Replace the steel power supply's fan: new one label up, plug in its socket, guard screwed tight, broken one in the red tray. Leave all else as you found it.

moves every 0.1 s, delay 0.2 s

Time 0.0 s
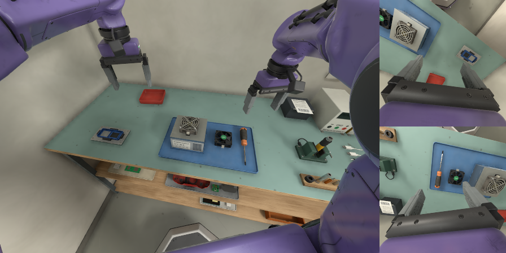C548 R560579338500600500402500483094e536508259 L453563348500600500402500483094e441517266 E490548

hold
R500497500 L500497500
R500491500e500491500 L500491500e500491500
R500482500e500482500 L500482500e500482500
R500473500e500474500 L500473500e500474500
R500465499e501470499 L500465499e500471501
R500466499e501470499 L500466499e500471501
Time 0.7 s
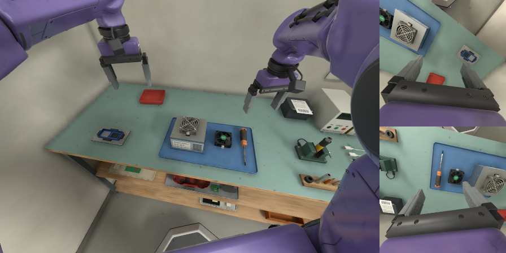C548 R560579338500600500402500483094e536507259 L453563348500600500402500483094e441516266 E490548

R500467500e501470499 L500467500e500471500
R500470500e500470500 L500470500e500471500
R500470500e500470500 L500470500e500470500
R500473500e500470501 L500473500e500470500
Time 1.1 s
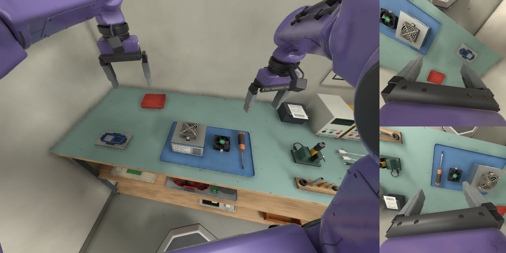C548 R560578338500600500402500483094e536507259 L453561348500600500402500483094e441516266 E490548

R500478500e499472502 L500478500e500471499
hold
hold
hold
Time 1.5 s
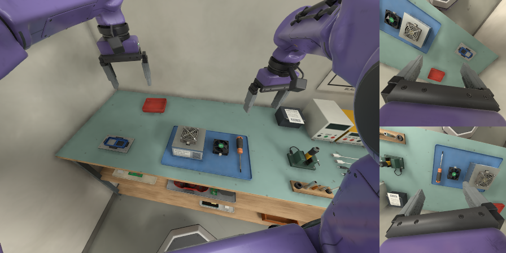C548 R560579338500600500402500483094e536508259 L453562348500600500402500483094e441516266 E490548

hold
hold
hold
B502500500
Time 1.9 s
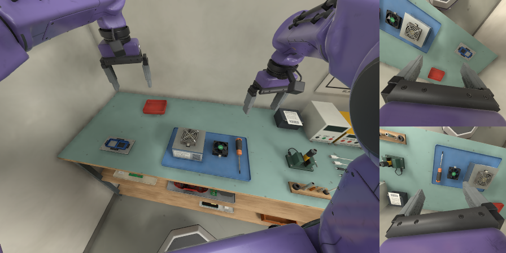C548 R560579338500600500402500483094e536508259 L453563348500600500402500483094e441517266 E490548

B512500500
B528500499
B540500499
B540500499
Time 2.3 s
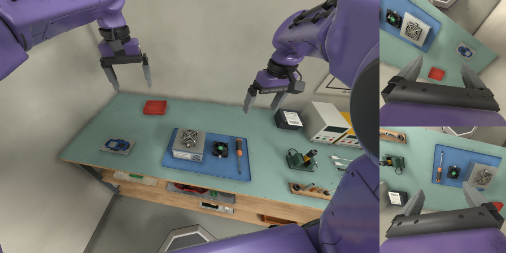C548 R560579339500600501402500483094e535509262 L453562349500600501402500483094e441517268 E490548

B530500499
B514500498
B503500489
B498500475
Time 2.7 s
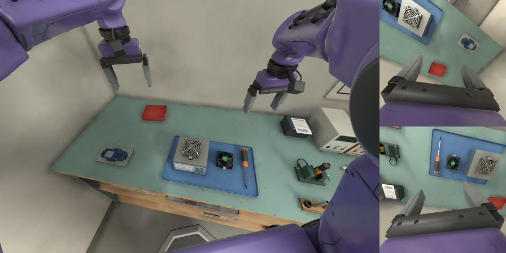C549 R560580337500600499402500483094e536508256 L453564348500600499402500483094e442517262 E490548

R503497491 B499500457
L503501502 B500500443
B500500432
R501502505 B500500426
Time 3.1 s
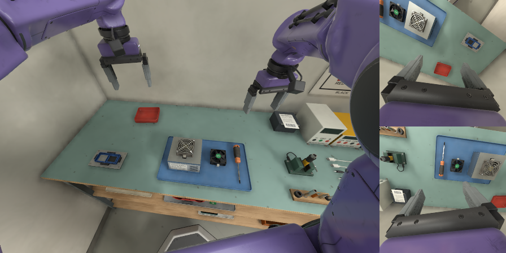C548 R560579338500600501402500483094e536509261 L453562349500600501402500483094e441517267 E490548

B500500424
L502496494 B500500425
L501498497 B500500431
B500500441
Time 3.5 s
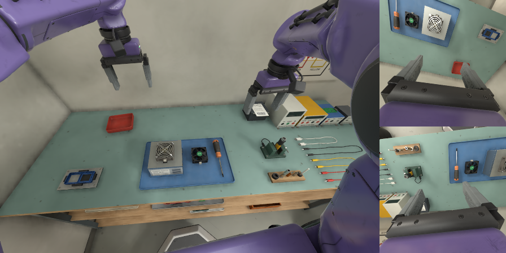C548 R561579338500600500402500483094e535508260 L454563348500600500402500483094e440517264 E490548

B500500455
B500500470
R498499499 L498499498
R498499499 L497499497
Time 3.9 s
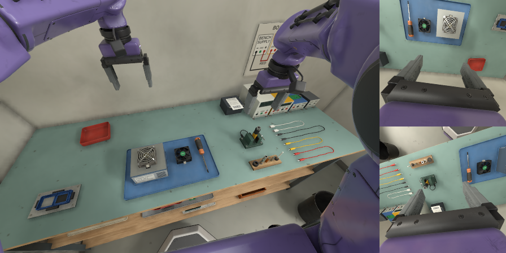C548 R561579338500600500402500483094e536508259 L454563348500600500402500483094e441517265 E490548

hold
hold
hold
hold
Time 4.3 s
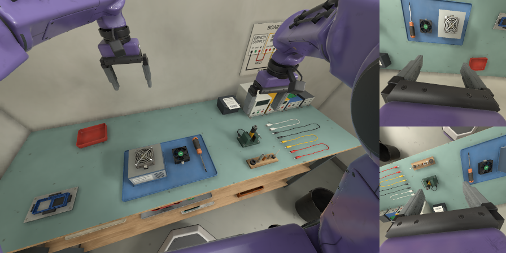C548 R560579338500600500402500483094e536508259 L453563348500600500402500483094e441517266 E490548

hold
hold
hold
hold
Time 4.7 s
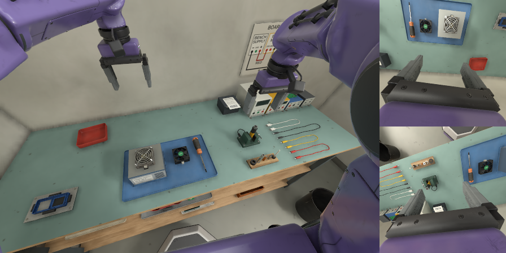C548 R560579338500600500402500483094e536508259 L453563348500600500402500483094e441517266 E490548

hold
hold
E502500
E519501
E548503
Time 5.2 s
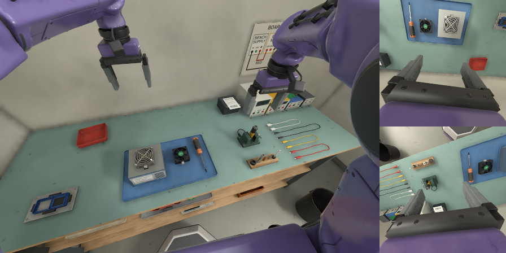C548 R560579338500600500402500483094e536508259 L453563348500600500401500483094e441517266 E490548

E578506
E594507
E587506
E560504
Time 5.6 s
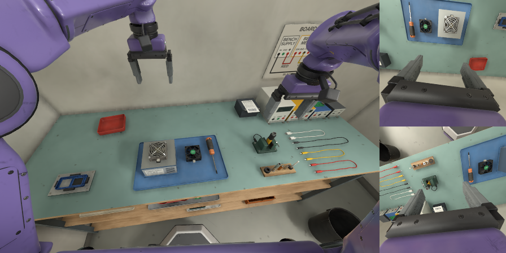C549 R585579320500600500400500507094e542508250 L483563356500600500400500507094e452516279 E504549

hold
hold
hold
hold
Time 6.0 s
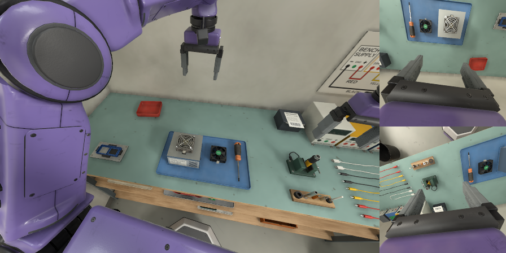C550 R602579301500600500404500527094e546508241 L510562357500600500404500527094e463516288 E516550

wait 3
R498502499499500501500
R494507497497499503500e506499499
R487514493493499506500e514497499
R478521488488497509500e523495497
R470526483483496512500e532494496
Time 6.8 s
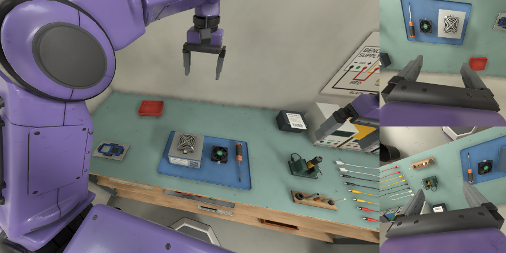C550 R601580301499600499404499527094e547507241 L510562357500600500404500528094e463516288 E516550

R462528479480493514500e541494495
R457526474477491514500e549496494
R454520471476487513500e557498491
R454512469477484511500e563502489
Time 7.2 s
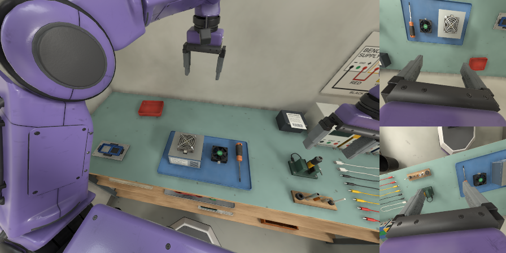C550 R592587296487597481403492523094e558506239 L510562357500600500404500528094e463516288 E516550

R459504471480481507500e569506487
R466497475485480502500e572512486
R476492482492482497500e575519485
R489491491500486494500e575526484
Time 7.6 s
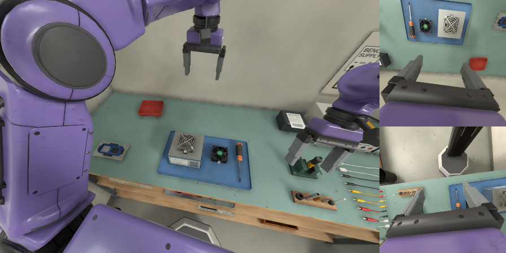C550 R579592286482588456402485510094e577507236 L510562357500600500404500528094e463516288 E516550

R501491501508491493500e574533484
R511491509514496493500e571539483
R517490515519501493500e565543481
R521488518522506494500e558546480
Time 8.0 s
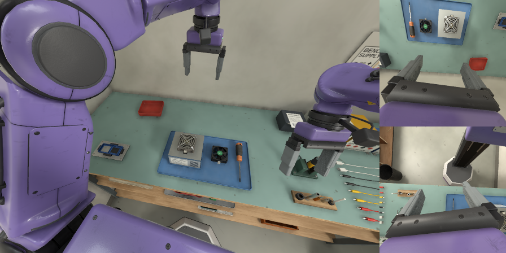C550 R575589284495588454401491495094e600515231 L510562357500600500404500528094e463516288 E516550

R523486520523510494500e550546479
R525484519523513495500e543545479
R525484517522514496500e535542480
R525485514520514497500e528537482
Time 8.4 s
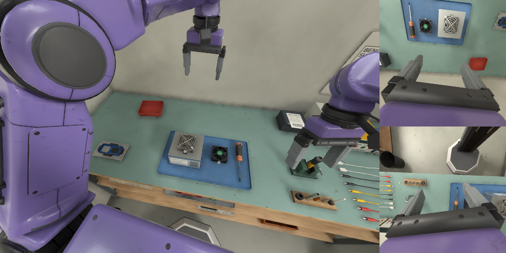C550 R581586289499597474400499499094e616529225 L510562357500600500404500528094e463516288 E516550

R522488510516512498500e521530484
R517490507512510499500e514523488
R511494505508507499500
R506496503
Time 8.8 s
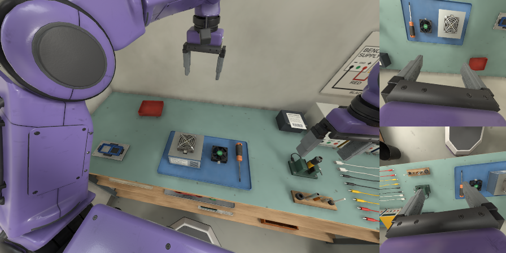C550 R588581293500600495401500514094e624539220 L510563357500600500404500528094e463516288 E516550

hold
hold
R500500500
hold
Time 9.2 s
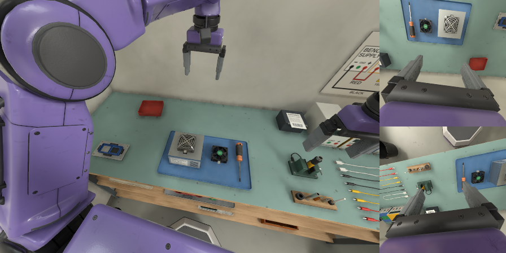C550 R591580294500600500402500518094e625541219 L510562357500600500404500528094e463516288 E516550

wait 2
Le490500507
Le481503515
Le474506521
Le472510524
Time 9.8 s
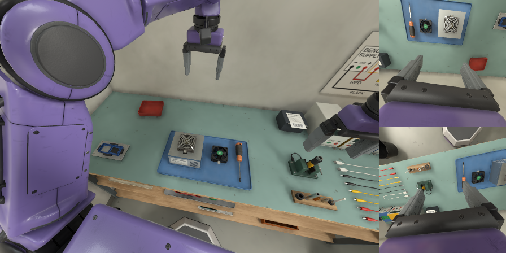C550 R591580294500600500402500518094e624541219 L510562357500600500404500528094e461516289 E516550

Le473513525
Le475516526
Le478518526
L500500500e480521526
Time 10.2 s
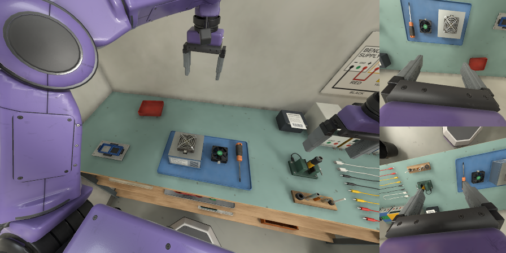C550 R591580294500600500402500518094e625541219 L510562357500600500404500528094e453520297 E516550

Le483523525
Le486525525
L501502500500500500466e489526523
R499500500 L505513496501499500500e488521518
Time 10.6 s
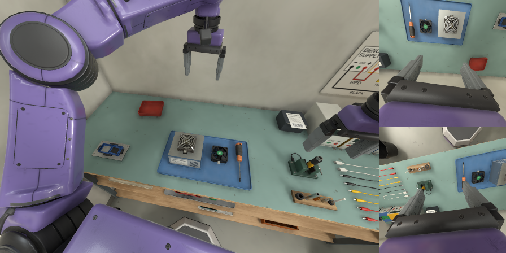C550 R591580294500600500402500518094e625541219 L510562357500600500404500528094e447526304 E516550

R499500500500500501500e502504502 L511526491503499499500e487516514
Re502505503 L519542485504498499500e487512510
L524553480505498498500e490512509
L528560478506498498500e494513509
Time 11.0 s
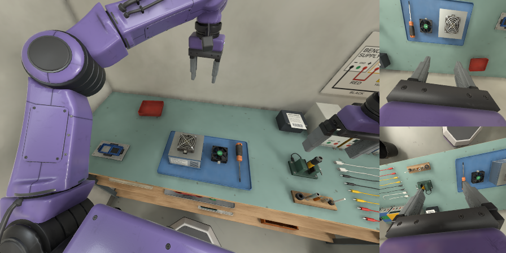C550 R590580294500600500402500518094e625542219 L513569355500600502404500526060e444532309 E516550

L529564477506498498500e498514509
L529564477507498498500e504514509
L529565476506498498500e509514509
L529564476506497498500e514515508
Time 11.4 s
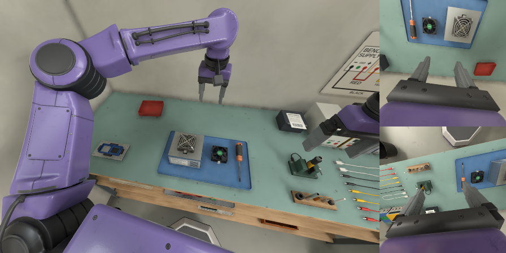C550 R590580294499600500402499518094e625542220 L521587348501600509403499524060e443536312 E516550

L530565476506497498500e519516508
L532564478506497498500e525517507
L535563479505498498500e532519506
L538562481505499498500e538522504
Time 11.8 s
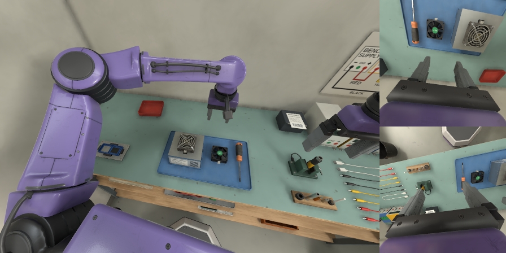C550 R590580294499600500402499518094e625542220 L529605342502599514402499521060e446539314 E516550

L541560483504499499500e545525501
L544558485503499499500e548529499
R500500500 L547556487e552533495
L550554489e553539492
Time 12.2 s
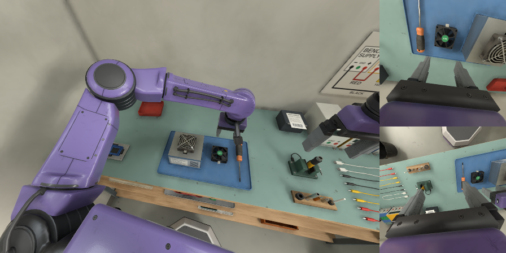C550 R590580294500600500402499518094e625542220 L543626336503598519402499519060e461548315 E516550

L550551491501500499500e551543489
L544543493e544541488
L536534495e535536488
L523521497
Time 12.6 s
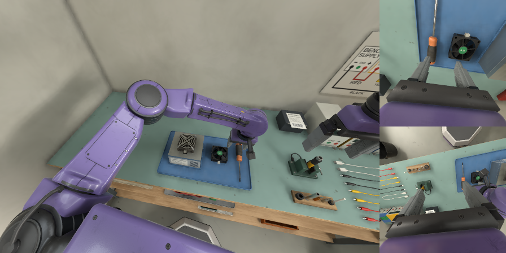C550 R590580294499600500402499518094e625542220 L557641333503598520402499519060e476560313 E516550

hold
hold
hold
hold
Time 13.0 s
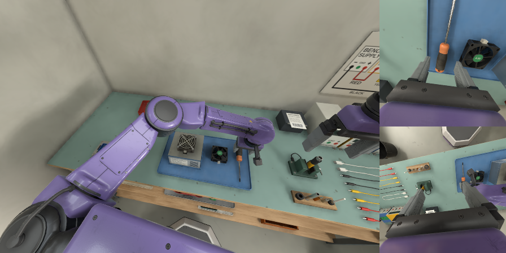C550 R590580294499600500402499518094e625542220 L563647332504598520402500519060e482566311 E516550

hold
L500508502
L501516504
L501525505
L501528506
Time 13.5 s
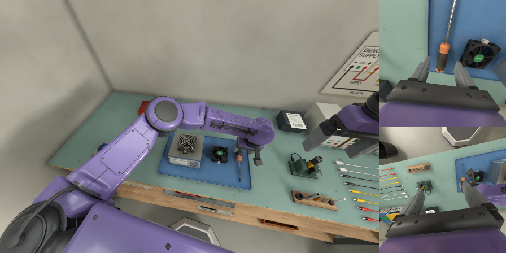C550 R590580294499600500402499518094e625542220 L563648332504598520402500519060e482567311 E516550

L501528506
L501525505
L501519504501500500500
L500513502
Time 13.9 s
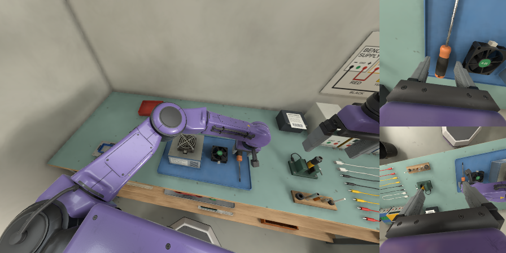C550 R590580294499600500402499518094e625542220 L564656334504598520402500519060e484572309 E516550

L500507502
hold
hold
L500500500500500500460
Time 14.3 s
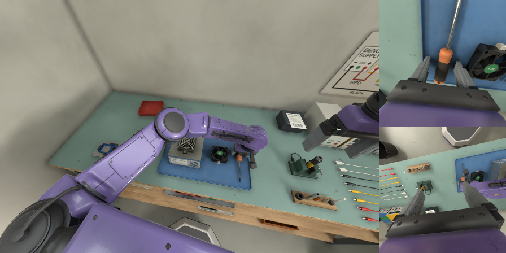C550 R590580294499600500402499518094e625542220 L564660335504598521402500519060e485574309 E516550

L500500499500500500460
L500500499500500500460
L500500499500500500490
L500500500500500500490
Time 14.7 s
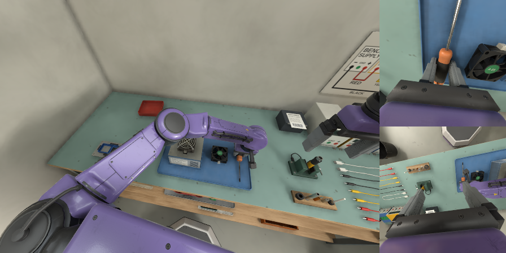C550 R590580294499600500402499518094e625542220 L564660335504598521402500519032e485574309 E516550

L500500500500500500490
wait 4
R500500500500500500460 L499485499500502499500e494492505
R499500501500499501460 L498470499501505499500e487482508
R496503504500499504469 L496458499502511498500e479473512
R492506509501499509500 L493455498502518497500e473472515
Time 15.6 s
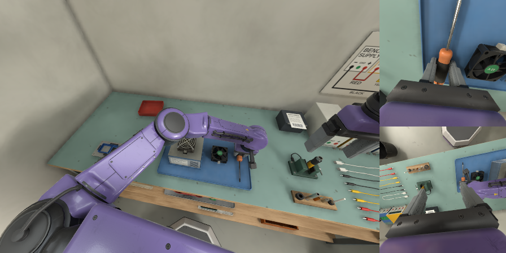C550 R590580294499600500402499518054e625542220 L564658335505598521402500521032e484573310 E516550

R488510515502498515500 L491459497503523496500
R486512520502498520500 L491463496503525496500
R484514523502497524500 L491467496503526495500
R483514524503497525500 L491469495503526496500
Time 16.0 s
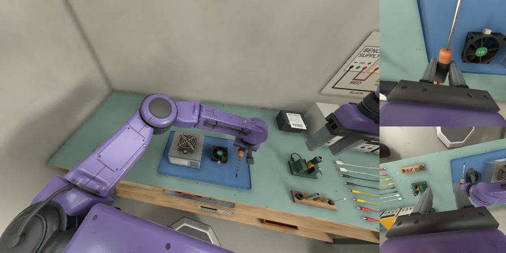C550 R587583298487599501402487516052e626545221 L562645334513597523408503540032e476564314 E516550

R482514524503497526500 L491469495503527495500e465489512
R482514524503497526500 L490470495503527496500e465493511
R482514524503497526500 L490469495503527495500e466495510
R482513524503497525500 L490470495503527495500e467497509
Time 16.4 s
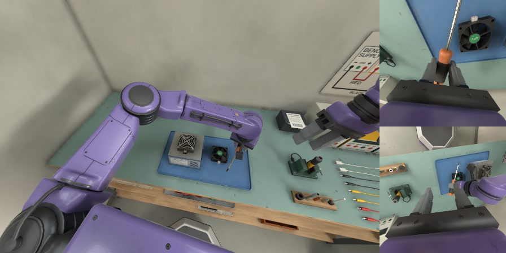C550 R582587305461592502409461513052e628549225 L559635333524595521423505564032e465560318 E516550

R482513524503497525500 L490470495504526495500e467499508
R483512524503497525500 L490470495504526496500
R484512524503498526500 L490470494504526496500
R484512524503498526500 L490470494503527496500
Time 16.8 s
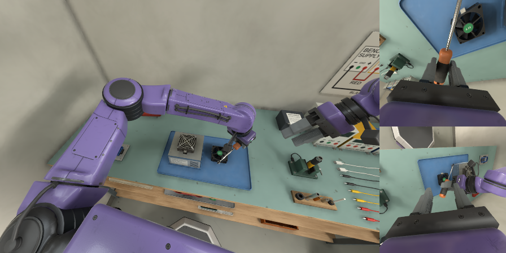C550 R577591312439579502421439508052e629553229 L556626331534593516445505583032e455559320 E516550

R484512524503498526500 L490470494503527495500
R484512523503497526500 L490470494503527495500e474506503
R484511523503497525500 L490470494503526495500e476508503
R485510522503498524500 L490471494503525495500
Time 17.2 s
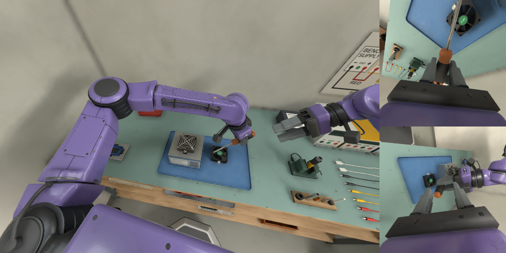C550 R572595320420559502441420504052e628558236 L553617329542590509471504596032e446559322 E516550

R488509520502498521500 L491474494503523496500
R490507516502499517500 L492479495503519497500
R494505510501499512500 L495486497
hold
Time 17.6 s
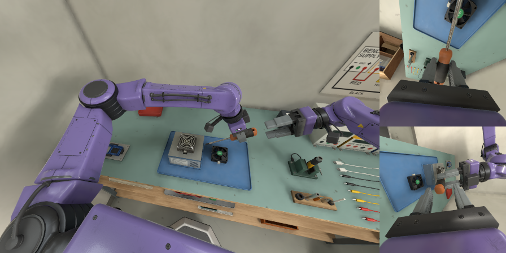C550 R568598326408539500461408501052e627563243 L550609327547588501496501600032e440561322 E516550

hold
L500499499500501500500
hold
hold
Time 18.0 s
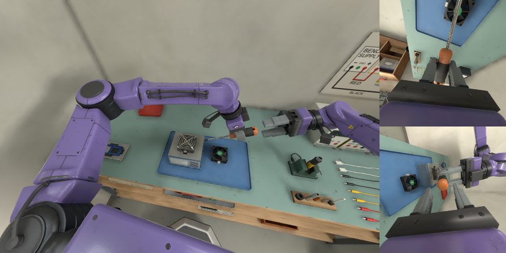C550 R567599327406534500466406500052e627565245 L549607327548588499501501600032e439561322 E516550

R490503500
R480506500
R471510499501500499500e499504503
R467511499
R468511500
